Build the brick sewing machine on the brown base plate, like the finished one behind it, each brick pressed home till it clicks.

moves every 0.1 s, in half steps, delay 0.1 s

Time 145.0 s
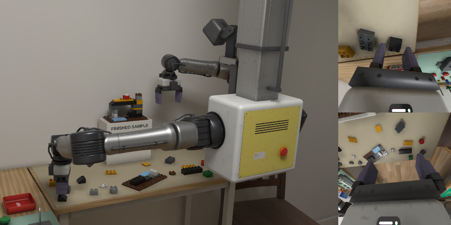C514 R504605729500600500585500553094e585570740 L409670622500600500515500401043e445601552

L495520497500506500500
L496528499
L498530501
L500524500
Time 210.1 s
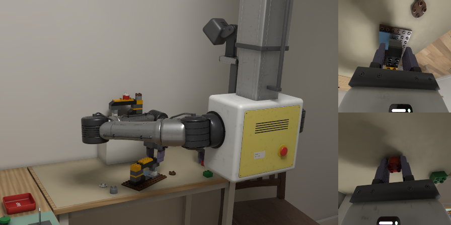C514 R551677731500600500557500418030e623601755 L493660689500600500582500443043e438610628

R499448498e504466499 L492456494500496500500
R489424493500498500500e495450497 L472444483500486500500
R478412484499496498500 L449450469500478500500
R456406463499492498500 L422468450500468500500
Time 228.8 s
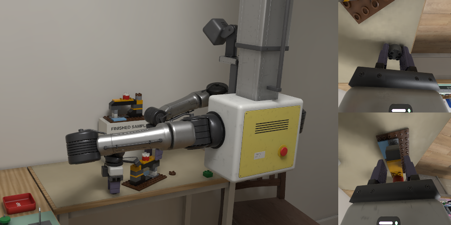C514 R491656686500600499581500442044e560592727 L454677643500600500532500405030e439607566

R522448512500490500500 L501450502
R543422525500482500500 L504426505500496500500
R560410534500476500540 L509414510500490500500
R580402543500472500540 L518408518500482500500
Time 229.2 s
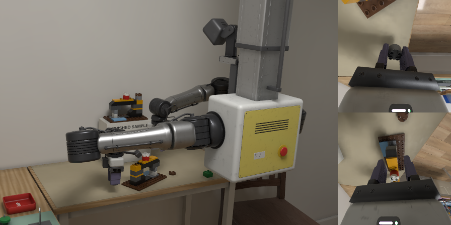C514 R498644689500600500586500450044e564587731 L455665643500600501534501406030e440605565

R590402548500470500540 L526416525498474499500
R595402551499470498540 L535444533498470499500e482490543
R595404553501470498540 L538474537500468500500e482494551
R595412551501470498537 L539492538500468500500e481496556
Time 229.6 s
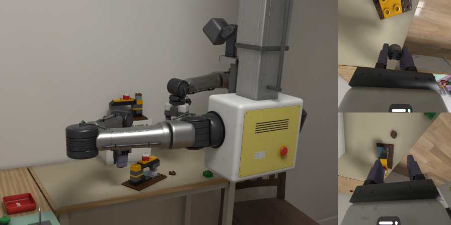C514 R516624699500600500595500469061e583575741 L461651649500600500551500414030e438602569

R597426550499470498500 L541498538499468498500e484502559
R597454550500470500500 L539498538500468500500e487506560
R595484551500470500500 L538500537500468500500
R590500548499470498500 L533504532500470500500
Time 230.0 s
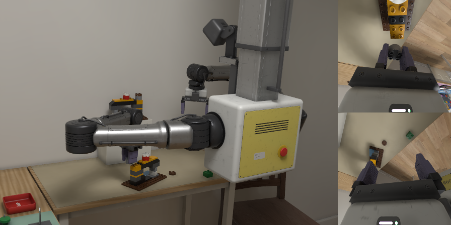C514 R536611710499600500600501491094e605570748 L469650657500600500570500429030e435602581

R582506544499470498500e591518517 L526504525500474500500
R562510533499476498500 L517508516500482500500
R542514523500482500500 L509512508502490499500
R522514510 L502514501
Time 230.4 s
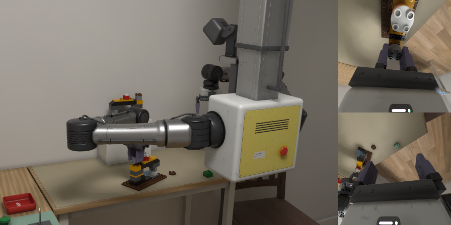C514 R552612718500600500600500510094e624574752 L474651662500600500581500441030e433603591

R507510504 L500510500500498500500
hold
hold
hold
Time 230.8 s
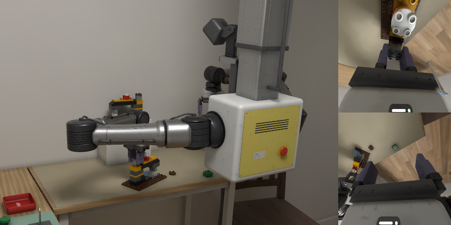C514 R553614719499600500599501512094e628576752 L474653662500600500582500442030e433604591

L500502500
hold
L500500500
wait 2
R500500500500488500500
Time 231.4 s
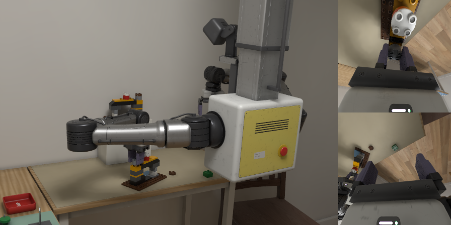C514 R553614719500600500599501512094e628576752 L474653662500600500582500442030e433604591

R500500500500476500500
R500500500500470500500
R500500500500468500500
R500500500500474500500
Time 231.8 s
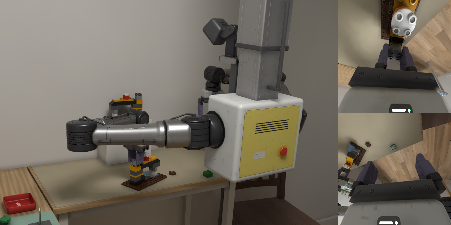C514 R553614719499600500596501529094e627577753 L474653662500600500582500442030e433604591

R500500500502482499500
hold
R500500500500496500500
hold
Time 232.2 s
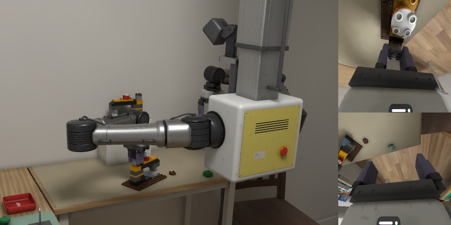C514 R553614719500600501592500539094e627578753 L474653662500600500582500442030e433604591

hold
L500502500
L500504500
L500504500
L500506500
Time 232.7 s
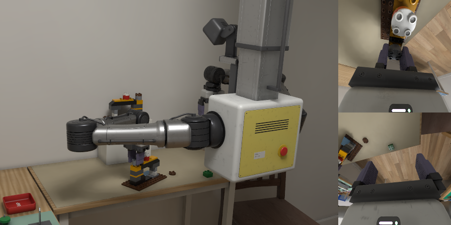C514 R553614719500600500592500540094e627578753 L474654662500600500582500442030e433604591

L500514500
L500524500
L500522500
hold
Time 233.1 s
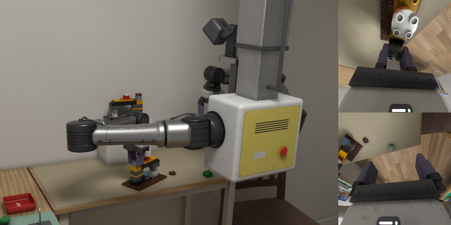C514 R553614719500600500592500540094e627578753 L474655662500600500582500442030e433605591

L500510500
R502500499 L500504500
L500502500
hold
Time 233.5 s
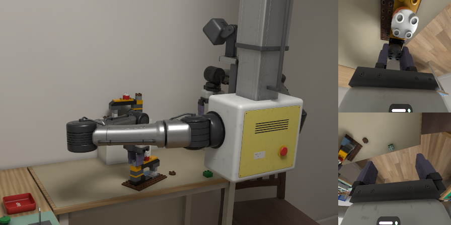C514 R553614719500600500592500540094e627578753 L474655662500600500582500442030e433605591

hold
L500502500500500500514
hold
hold
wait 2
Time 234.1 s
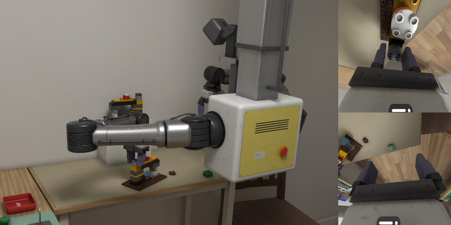C514 R553614719500600500592500540094e627578753 L474655662500600500582500442044e433605591

hold
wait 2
L502476501500498500500
L509452508500494500500
L523434522500480500500
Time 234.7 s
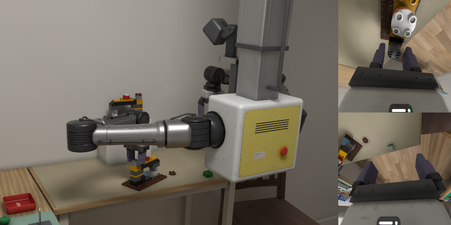C514 R553614719500600500592500540094e627578753 L474652662500600500582500443044e433605591

L541432540500464500500
L565452562500450500500
Re500500500 L582482580498440501500e510488637
L594512589500436500500e521498646
